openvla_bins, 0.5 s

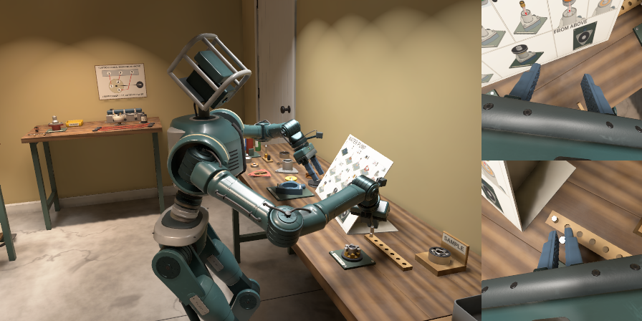R 434 208 1281, 35 62 71, 83 14 -53, 11. L 303 55 1531, 51 86 0, -47 28 -84, 63. Base. Camera 676, -3 -96 -29

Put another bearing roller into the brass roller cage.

64 147 75 128 128 128 18 128 128 128 128 128 128 147 128 128 128
